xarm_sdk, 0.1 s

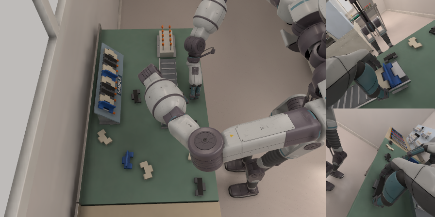R 436 -224 25, 0 0 -100, 8 100 0, 76, tips 22 10 153, 30 106 155, 6 107 154. L 573 -65 94, 9 1 -100, 100 1 9, 80, tips 21 -6 153, 30 -106 155, 6 -107 154. Base. Camera 649 669 1282, -3 -53 -85, -100 3 1
right.set_servo_cartesian([435.9, -224.1, 25.5, 180.0, 0.1, 175.2])
right.set_gripper_position(544)
right.move_thumb(21.8, 10.1, 153.3)
right.move_index(29.9, 106.4, 154.6)
right.move_middle(5.7, 106.8, 154.2)
left.set_servo_cartesian([573.3, -64.9, 94.1, 175.1, -0.5, 90.5])
left.set_gripper_position(571)
left.move_thumb(21.5, -6.0, 153.2)
left.move_index(29.7, -106.1, 154.6)
left.move_middle(5.7, -106.7, 154.3)
base.move(0.0, 0.0, 0.0)

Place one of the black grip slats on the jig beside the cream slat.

right.set_servo_cartesian([440.0, -220.4, 43.5, 180.5, 0.1, 179.2])
right.set_gripper_position(433)
right.move_thumb(22.9, 36.9, 150.4)
right.move_index(29.7, 88.0, 153.5)
right.move_middle(5.8, 96.9, 153.2)
left.set_servo_cartesian([573.4, -64.9, 98.1, 175.0, -0.5, 90.5])
left.set_gripper_position(576)
left.move_thumb(21.5, -5.0, 153.2)
left.move_index(29.7, -107.1, 154.6)
left.move_middle(5.7, -107.7, 154.3)
base.move(0.0, 0.1, 0.0)
